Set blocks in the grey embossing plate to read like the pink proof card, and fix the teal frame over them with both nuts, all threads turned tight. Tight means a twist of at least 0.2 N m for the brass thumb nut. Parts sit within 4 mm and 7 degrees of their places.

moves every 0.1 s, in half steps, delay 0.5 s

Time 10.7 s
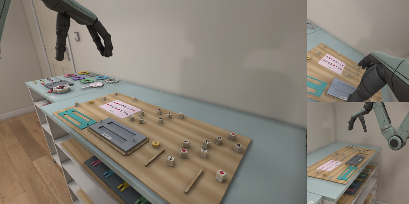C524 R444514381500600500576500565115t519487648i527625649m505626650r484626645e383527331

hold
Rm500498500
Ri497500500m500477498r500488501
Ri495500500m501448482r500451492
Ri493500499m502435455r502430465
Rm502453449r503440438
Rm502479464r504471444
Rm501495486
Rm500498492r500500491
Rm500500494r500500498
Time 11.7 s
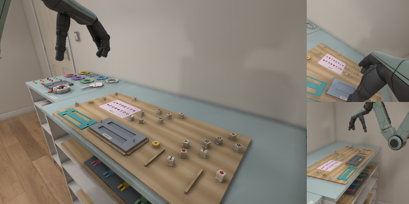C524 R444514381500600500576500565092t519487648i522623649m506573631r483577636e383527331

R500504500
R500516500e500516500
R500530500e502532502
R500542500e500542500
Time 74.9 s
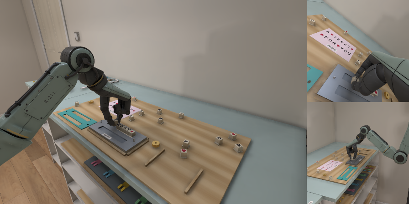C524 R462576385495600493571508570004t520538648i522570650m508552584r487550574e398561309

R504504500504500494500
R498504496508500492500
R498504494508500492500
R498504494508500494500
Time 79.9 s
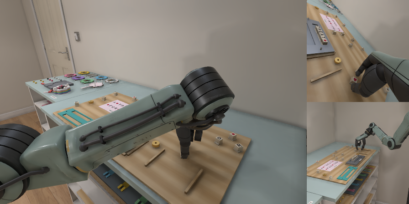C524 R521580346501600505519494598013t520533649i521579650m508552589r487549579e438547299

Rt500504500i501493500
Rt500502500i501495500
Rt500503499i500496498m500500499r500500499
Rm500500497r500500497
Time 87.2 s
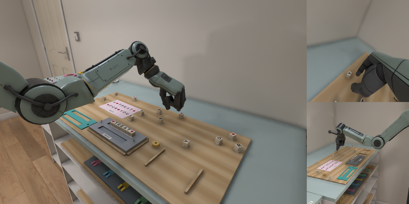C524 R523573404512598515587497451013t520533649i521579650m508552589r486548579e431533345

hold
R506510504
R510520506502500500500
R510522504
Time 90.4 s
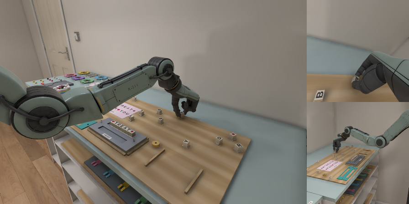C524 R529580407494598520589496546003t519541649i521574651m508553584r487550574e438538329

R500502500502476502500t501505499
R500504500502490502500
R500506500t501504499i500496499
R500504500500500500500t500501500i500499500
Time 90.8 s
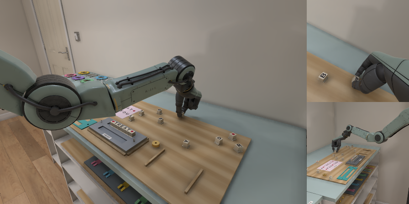C524 R530580407486598515560496580003t519541649i521574651m508553584r487550574e449529328

Rt500499500i500501500
hold
Rt500499500i500501500
Rt500499500i500501500
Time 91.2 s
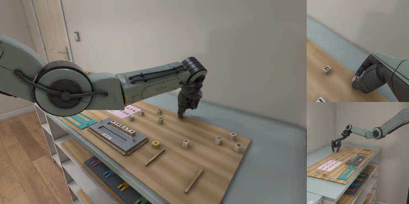C524 R530581407484598514550495586003t520541649i521574651m508553584r487550574e453525329

Rt500496500i500504500
Rt500493499i499506499m500500502r500500502
Rt500493499m500500503r500499503
Rr500499504
Rm500500503r500499503
hold
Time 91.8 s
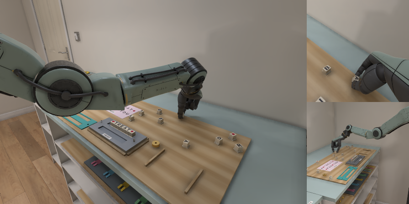C524 R530581407484598514550496586007t519538649i521576651m508553584r487550574e453525329

R500500500500504500500i500499500m500500502r500500501
R498498500498520498500r500500501
R496496498496538496500
R494496498496550494500m499500501
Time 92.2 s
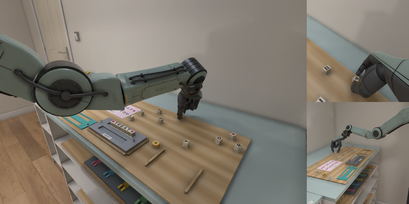C524 R530581407484598514550496586016t519532648i520581650m508552587r487548578e453525329

R496498500494554494500
R498500500494556494500
R498500502494556494500
R496502502492556496500
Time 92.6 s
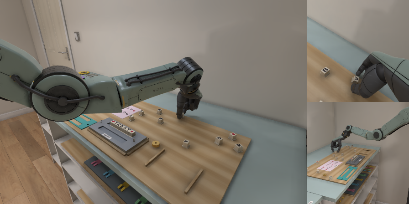C524 R530581407488598515563496578016t519532648i520581650m508552589r487548580e447531328

R496500502490558498500
R496500502490560498500
R498500504490562498500
R498500504490560498500
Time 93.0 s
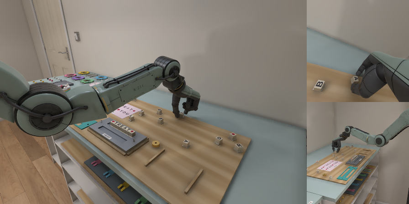C524 R530581406498599515589495545016t519532648i520581650m508552589r487548580e437538330

R500498504490556500500
R500500502492552502500
R500498502492544502500
R498498502494536502500
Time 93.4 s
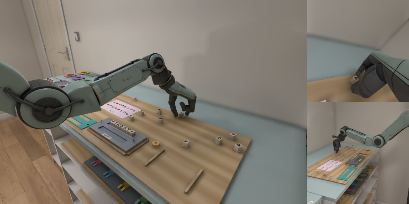C524 R529581406505600508600495501016t519532648i521581650m508552589r487548580e434535339

R500498500494528502500
R498500500496516502500
hold
hold
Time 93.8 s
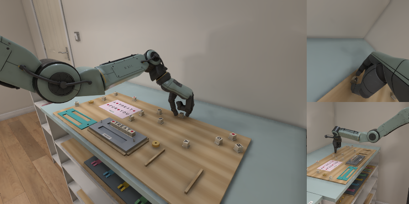C524 R529581407506600500593495463016t519532648i521581650m508552589r487548580e438523351

hold
R502500502500500500500
R502500502500502498500t500501500i500498500
R502500502t500504500i500495500
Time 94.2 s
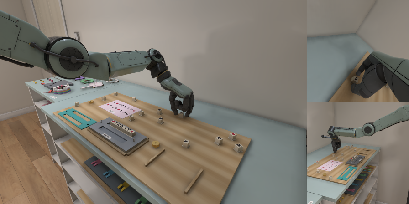C524 R529581407505600497587494450016t519532648i521581650m508552589r487548580e441514356

hold
Rt500504500i500495500
Rt500504500i500495500
Ri501495500
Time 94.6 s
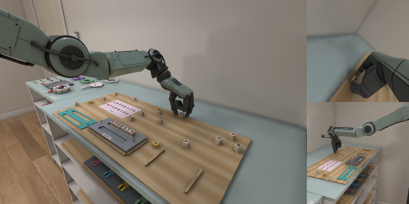C524 R529581407505600497586494450016t519532648i521580650m508552589r487548580e441513357

Rt500503500i501495500
Rt500504500i501495500
Rt500499500i500498500
Rt500502499i500497498m500500498r500500499
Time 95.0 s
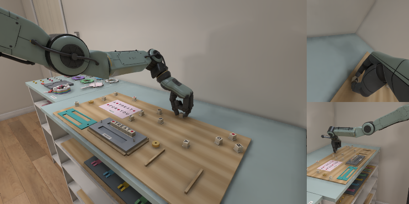C524 R530581407506600497586494450008t519536648i521574650m507552589r487548580e441512357

R500498500m501500497r500500497
R500490500t500505499i500496499m501500496r500500496
R498478500m500500496
R494462498500498500500r500501498
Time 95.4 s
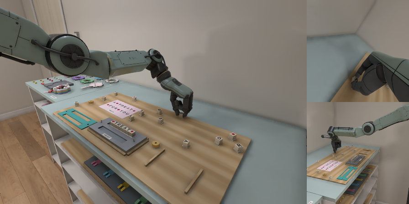C524 R530581407506600497586494450004t520538649i522571651m507552589r487548580e441512357

R488456498500494502500r500501498
R476468495500488502500
R466482491500482502500
R462490489500480502500
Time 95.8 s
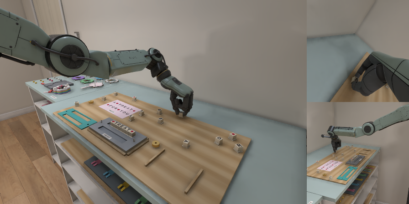C524 R529579407506600497586494450004t519539648i521570650m508553585r487548576e441513356

R458490490502480502500
R448496488502476504500
R441500486500470504500
R437500484500468504500
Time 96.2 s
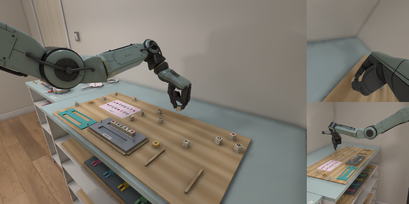C524 R525571406505600498590495458004t519539648i521570650m508553584r487549574e436523352

R431500483500464504500
R421502483500460506500
R413502481498456506500
R401500476498450508500
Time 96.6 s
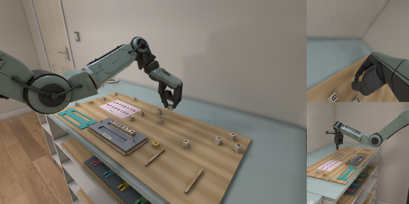C524 R513570404503600500597497476004t519539648i521570650m508553584r487549574e427536344

R389502476498444508500
R383502473498440508500
R383502473496440508500
R395504478496446508500
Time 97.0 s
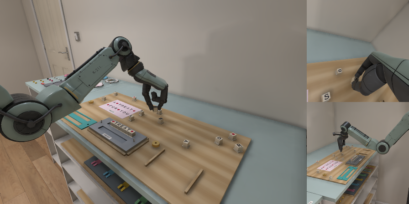C524 R496570400501600500600499506004t519539648i521570650m508553584r487549574e416548333

R409508482496454508500
R436518488498468506500
R464528493498482504500
R484528497498492504500
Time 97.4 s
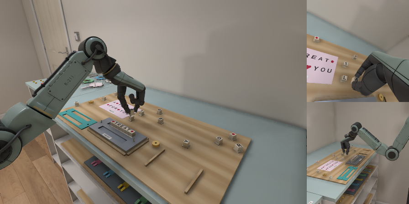C524 R470570394497600497587504549004t519539648i521570650m508553584r487549574e404557319

R496520500
R500512500
hold
hold
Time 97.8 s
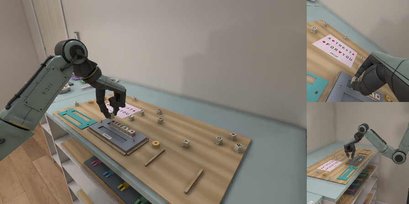C524 R456573390496600494572507569004t519539648i521570650m508553584r487549574e397561311

hold
R506500498502502498500
R508500494504502498500
R506504494504502498500
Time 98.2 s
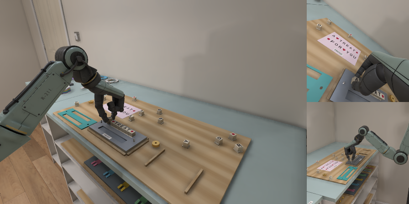C524 R455576390495600493571508570004t519539648i521570650m508553584r487549574e397561310

R502508498
R502506504
R504504506
R500504502504500496500
R498502498508500492500
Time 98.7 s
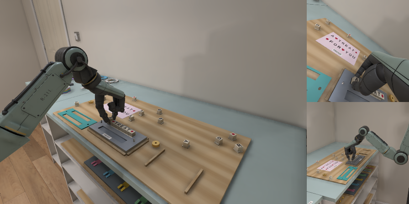C524 R456576390496600495572506569004t519539648i521570650m508553584r487549574e396561309

R496502496508500492500
R496502496506500494500
R498502498504500496500
hold
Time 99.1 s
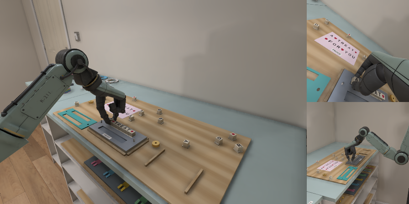C524 R457577391496600496572505569004t519538649i521569650m508553584r487549574e395561308

Rt502504499m500500499
hold
Rt501503499i500498499
Rt500501500i500499500m500500501
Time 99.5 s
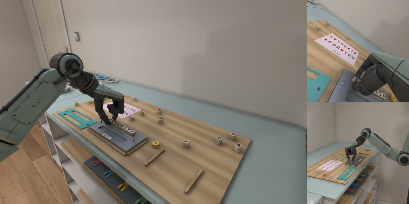C524 R456578390501600501572498569004t519538649i521570650m508553584r487549574e392562304

Rt499500500i500501500
Rt499499500
Ri500501500
Rt500499500i500501500
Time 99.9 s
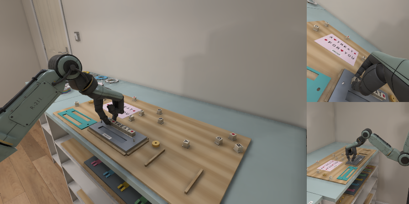C524 R456578390502600502572498569004t520538649i521570650m508553583r487549574e392562304

Rt500497500i499503500
Rt500496500i499504500
Ri499505500m500500501r500500501
Rt500499500i499505500m500500502r500499503
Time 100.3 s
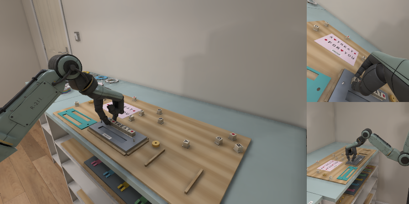C524 R456578390502600502572498569006t519537649i521571650m508553584r487549574e392562304

Rt501502500m500500503r500499504
Ri500502500r500499504
Rt501501500i500502500m500500502
R500490500t500499500m500500502
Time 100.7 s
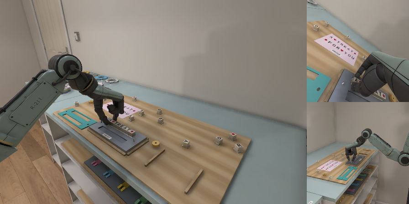C524 R456578390502600502572498569010t519534649i521574650m508553585r487549574e392562304

R500480502500498500500
R497472514498492498500
R495470534498482496500t500499500
R488482562496464494500
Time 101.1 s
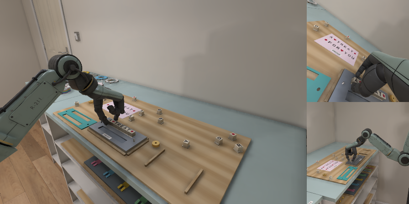C524 R456578390502600502572498569011t520535649i521577650m508553588r487548579e392562304

R483494587494450490500
R480498603495440486500
R478500611497434484500
R476500615499434484500
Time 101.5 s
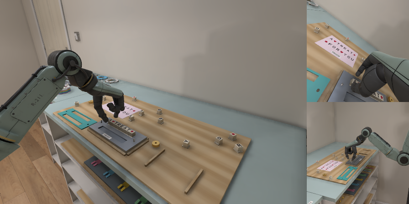C524 R456573392503600501569497572013t519534649i521579650m508553589r487548579e395562308

R478500613501434484500
R478500613505432484500
R478500611507432484500
R480500607509434486500
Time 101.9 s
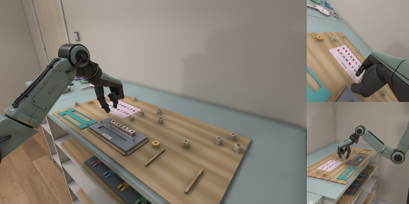C524 R452572412512599499535496594014t519533649i521579650m508553589r487548579e401557321

R482500601510438488500
R485500589510446490500
R485500577510452492500
R487500572510456492500
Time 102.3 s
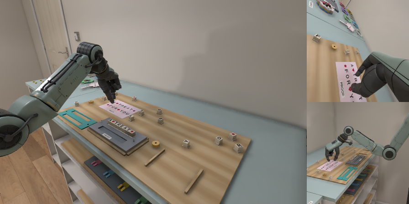C524 R448572438522597508484496599014t519533649i521579650m508553589r487548579e407549337

R490504562510462494500
R492510552508468496500
R494512544508472496500
R495512532506480498500
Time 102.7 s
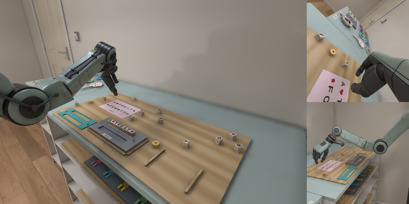C524 R444572459524594524443494582014t519533649i521579650m508553589r487548579e414537351

R497512518504488498500
hold
R500502500
hold
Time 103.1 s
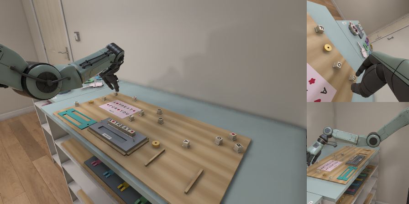C524 R442573473520591535422493562014t519533649i521579650m508553589r487548579e419524362

hold
R500512504
R498522508
R498524508
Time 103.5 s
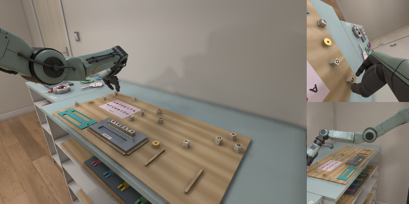C524 R441575477518590539417492556014t519533649i521579650m508553589r487548579e420521365

R498520506
R498514502
R500506500t500502500i500497500
Rt500505500i500494500
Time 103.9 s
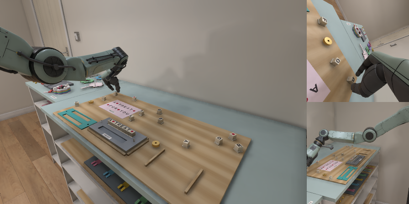C524 R441578478518590539417492556014t519533649i521579650m508553589r487548579e420519366

R500502498t500505500
Rt500505500i501494500
R500500500t500504500i501494500
Rt500501500i500498500
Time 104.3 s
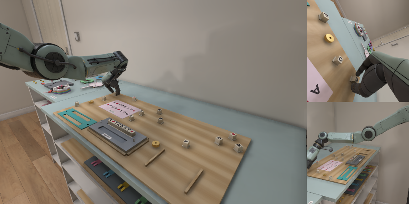C524 R441581479518590539417492556013t519533649i521578650m508553589r487548579e421518367

Rt500503499i500496498m500500498r500501499
Rm500500497r500501497
R500498500t500506499i501494499m500500496
R500488500m500499497r500500497
